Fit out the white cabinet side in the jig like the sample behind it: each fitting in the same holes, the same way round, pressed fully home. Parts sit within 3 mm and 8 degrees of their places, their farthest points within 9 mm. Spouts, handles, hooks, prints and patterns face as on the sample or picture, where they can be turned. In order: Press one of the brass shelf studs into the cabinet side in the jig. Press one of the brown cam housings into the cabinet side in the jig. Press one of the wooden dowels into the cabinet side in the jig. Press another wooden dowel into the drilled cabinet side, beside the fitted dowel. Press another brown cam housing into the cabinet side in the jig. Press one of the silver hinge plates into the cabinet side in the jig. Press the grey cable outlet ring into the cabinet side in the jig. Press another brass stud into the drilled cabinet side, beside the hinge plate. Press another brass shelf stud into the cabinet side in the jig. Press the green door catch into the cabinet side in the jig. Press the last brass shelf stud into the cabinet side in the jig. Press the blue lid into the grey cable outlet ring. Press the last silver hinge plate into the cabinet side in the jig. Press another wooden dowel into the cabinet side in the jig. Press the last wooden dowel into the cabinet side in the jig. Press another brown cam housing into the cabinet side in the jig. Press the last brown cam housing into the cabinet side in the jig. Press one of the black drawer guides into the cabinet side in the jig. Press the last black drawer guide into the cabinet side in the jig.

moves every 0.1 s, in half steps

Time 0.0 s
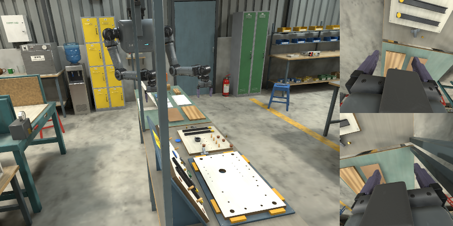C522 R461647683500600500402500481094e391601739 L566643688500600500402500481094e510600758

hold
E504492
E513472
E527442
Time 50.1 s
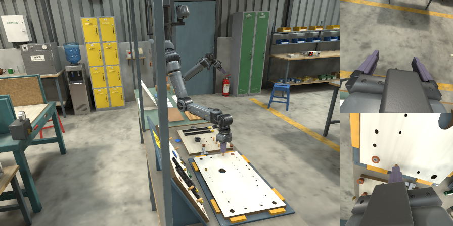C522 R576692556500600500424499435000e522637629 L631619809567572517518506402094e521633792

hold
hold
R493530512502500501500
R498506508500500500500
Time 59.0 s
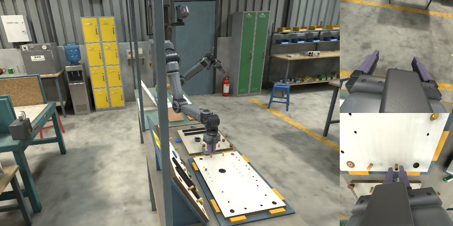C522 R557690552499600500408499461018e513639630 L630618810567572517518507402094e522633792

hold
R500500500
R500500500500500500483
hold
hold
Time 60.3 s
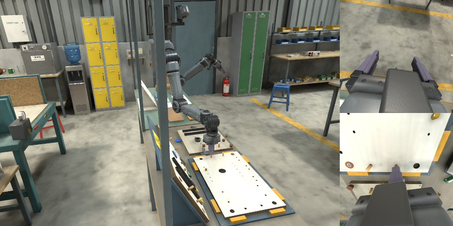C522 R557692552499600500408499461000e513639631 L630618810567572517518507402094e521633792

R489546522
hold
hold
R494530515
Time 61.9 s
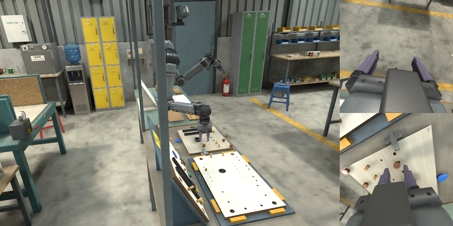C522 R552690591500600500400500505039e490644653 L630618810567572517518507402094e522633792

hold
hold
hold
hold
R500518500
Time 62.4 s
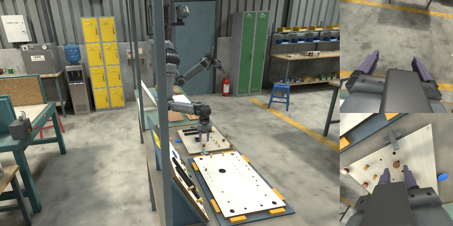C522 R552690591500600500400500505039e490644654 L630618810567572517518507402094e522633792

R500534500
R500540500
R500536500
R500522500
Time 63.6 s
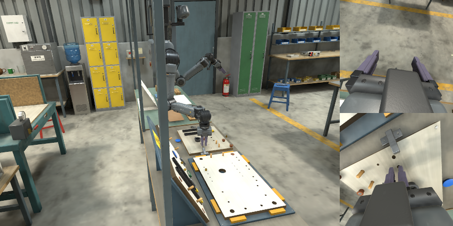C522 R552699591499600500400499505014e493644657 L630618810567572517518507402094e522633792

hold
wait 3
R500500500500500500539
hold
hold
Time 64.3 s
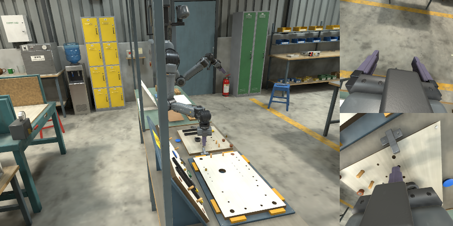C522 R552699591499600500400499505000e493644657 L630618810567572517518507402094e522633792

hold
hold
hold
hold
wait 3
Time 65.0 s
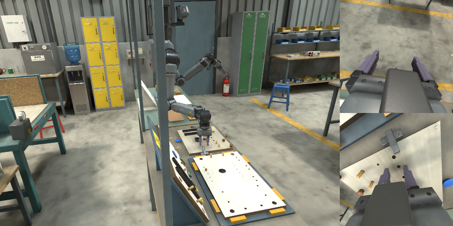C522 R552699591499600500400499505039e493644657 L630618810567572517518507402094e522633792

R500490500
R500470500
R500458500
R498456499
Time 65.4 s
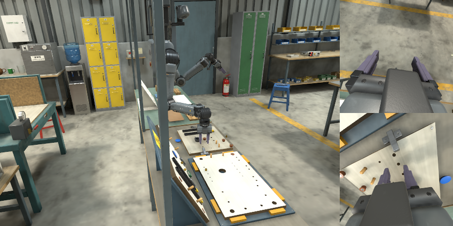C522 R552694591499600500400499505039e491644654 L630618810567572517518507402094e522633792

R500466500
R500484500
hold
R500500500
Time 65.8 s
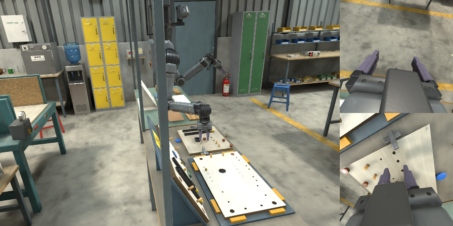C522 R552689591499600500400499505039e489644652 L630618810567572517518507402094e522633792

hold
hold
R501500505500506500500
R501500514501512498500
R501502526501522498500
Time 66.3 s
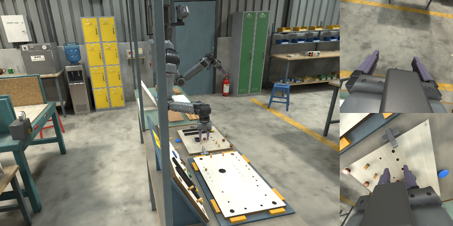C522 R552689592500600500400500510039e489644653 L630618810567572517518507402094e522633792

R503502534500530500500
R503502534500532500500
R504500533498534499500
R506502534500534500500
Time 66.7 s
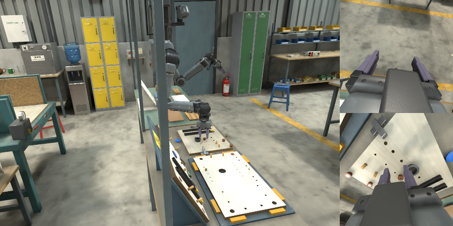C522 R553689601500600499407501537039e484643653 L630618810567572517518507402094e522633792

R506502534500534500500
R508500530500534500500
R508500530501534498500
R509500528503534499500
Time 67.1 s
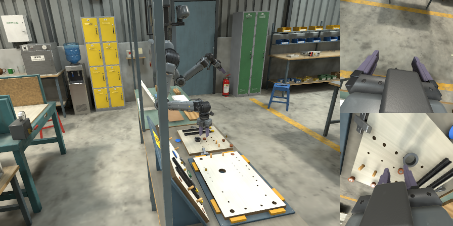C522 R554690608501600500420501560039e481642652 L630618810567572517518507402094e522633792

R509500528502532501500
R511500525499532502500
R510500522500532500500
R506502517500524500500
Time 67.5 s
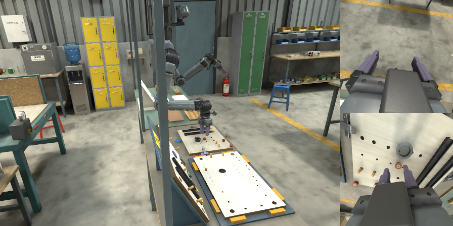C522 R556690612500600500435500576039e479642648 L630618810567572517518507402094e522633792

R504506512500514500500
hold
hold
hold
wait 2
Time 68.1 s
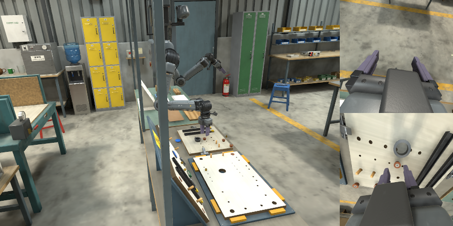C522 R556690614500600500439500580039e479641648 L630618810567572517518507402094e522633792

R501518503
R498534503502502501500
R497540505
R499536502
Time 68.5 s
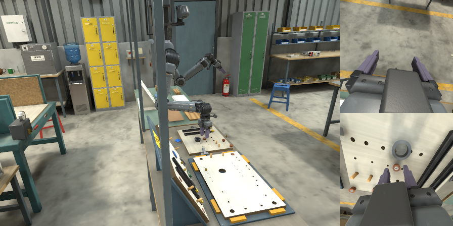C522 R556695614499600501440499580039e481642653 L630618810567572517518507402094e522633792

R500522500
hold
R500500500
R500500500500500500461
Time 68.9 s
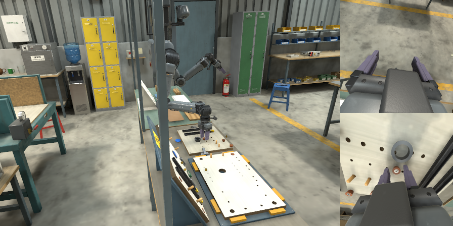C522 R556699614499600500440499580039e483643656 L630618810567572517518507402094e522633792

hold
hold
hold
hold
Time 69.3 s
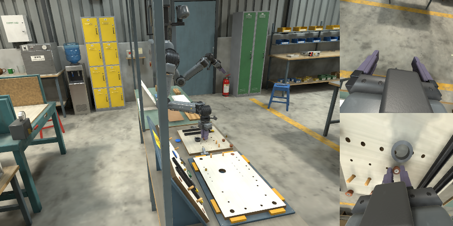C522 R556699615499600500440499580022e483643656 L630618810567572517518507402094e522633792

hold
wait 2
R500482500
R499464495498498499500
R497454470497490498500
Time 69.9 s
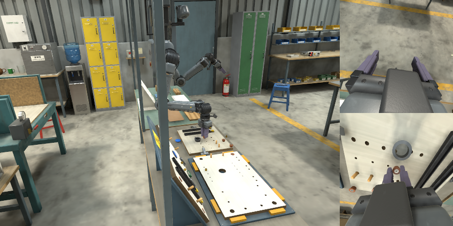C522 R556695614500600500440500580022e481642652 L630618810567572517518507402094e522633792

R494454448496482500500
R491462425493476500500
R489476409491470499500
R486486403493468500500
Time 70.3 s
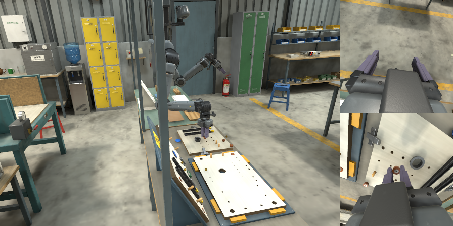C522 R554687596501600495424504565022e482642647 L630618810567572517518507402094e522633792

R485490405493466503500
R482492405495466501500
R479494406496466502500
R477498410500466504500
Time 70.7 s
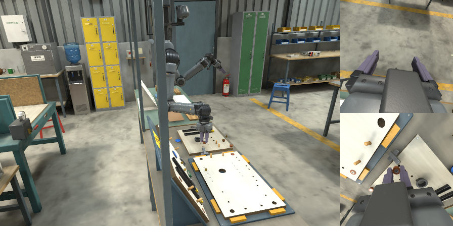C522 R550685575501600492410504543022e491643645 L630618810567572517518507402094e522633792

R477500410501466503500
R475506413503468502500
R474510419505468503500
R475514425508468502500
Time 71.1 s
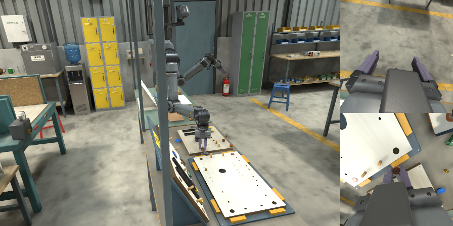C522 R544687556500600497402501519022e502642638 L630618810567572517518507402094e522633792

R476518435508470502500
R485526459503482502500
R492530481500494500500
R498522496
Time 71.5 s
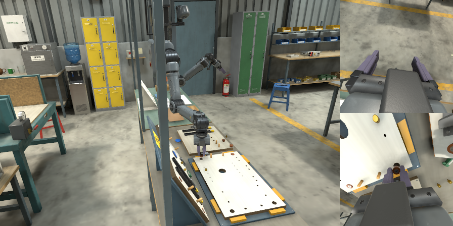C522 R541693549500600500400500508022e508640632 L630618810567572517518507402094e522633792

hold
hold
hold
hold
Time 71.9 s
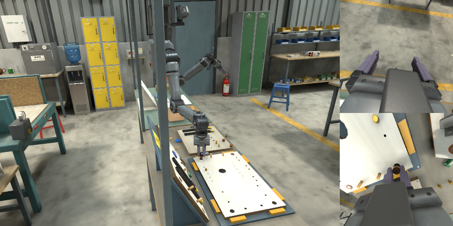C522 R541693548500600499400500508022e509640632 L630618810567572517518507402094e522633792

R497506501502500501500
R496512500
R498512499
R500510500
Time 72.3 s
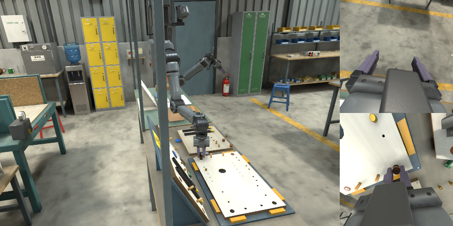C522 R541695548500600500400500508022e509640632 L630618810567572517518507402094e522633792

R500510500
R500510500
R500508500
R500508500
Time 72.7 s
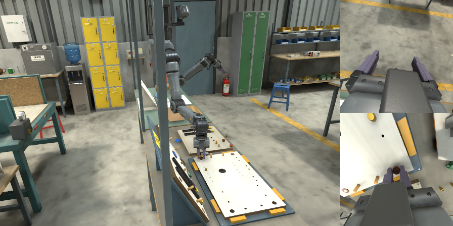C522 R541697548500600500400500508022e509640632 L630618810567572517518507402094e522633792

R500508500
R500508500
R500506500
hold
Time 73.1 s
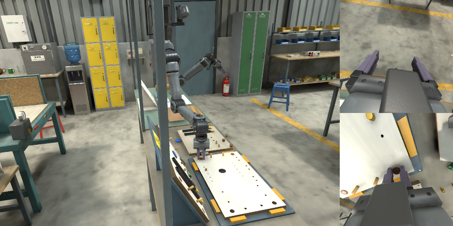C522 R541699549500600500400500508022e510640632 L630618810567572517518507402094e522633792

hold
hold
R500500500500500500510
R500500500500500500509
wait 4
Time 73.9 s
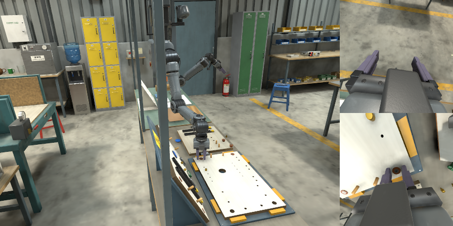C522 R541699549500600500400500508031e510640632 L630618810567572517518507402094e522633792

R500496500
R499490497
R499488497500500500469
hold
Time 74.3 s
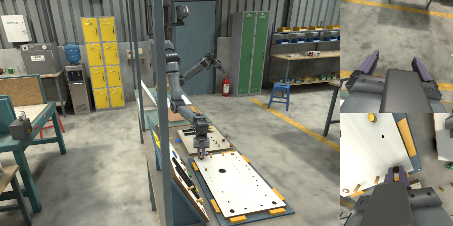C522 R541697548500600500400500508017e510640632 L630618810567572517518507402094e522633792

hold
hold
R499504502
R498512503
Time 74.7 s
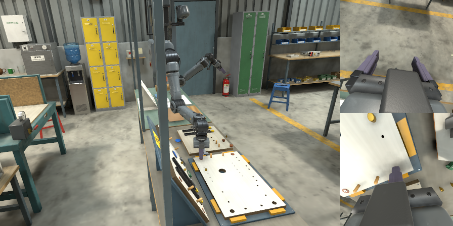C522 R541697548500600500400500508000e510640632 L630618810567572517518507402094e522633792

R498520508502500501500
R497526510
R496536514503500502500
R493544519
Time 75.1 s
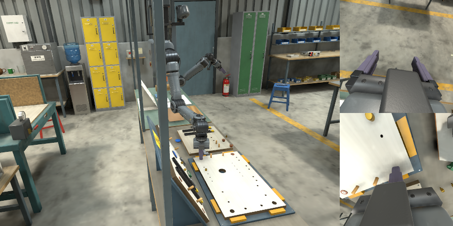C522 R541698549499600500400499508000e510640633 L630618810567572517518507402094e522633792

R492546521504498500500
R492548521
hold
hold
R496530514503500502500
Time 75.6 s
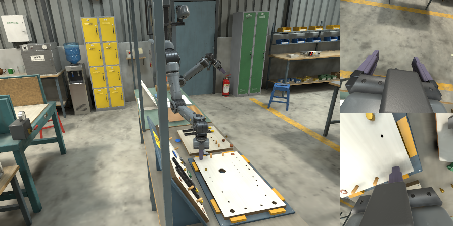C522 R541698549500600501400500507000e510640633 L630619809567572517518506402094e521633792

R498508508502500501500
R500476512497500501500
R500444523493498503528
R501448549486492508500
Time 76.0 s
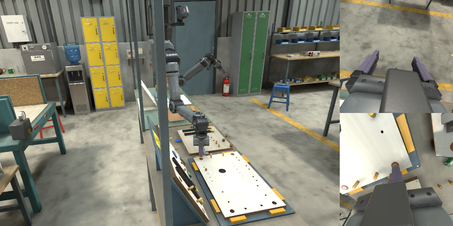C522 R541695551499600499400499507000e506641634 L630618810567572517518507402094e522633792

R500476579481488512500
R498496601483484513500
R499498604484484511500
R502496599485484510500
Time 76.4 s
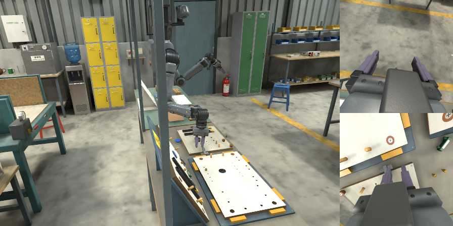C522 R541689568491599486400491498028e484642644 L630618811567572517518507402094e522633792

R502496599488484509500
R501498603490484508500
R501500603491484507500
R502502602492482505500e444454434
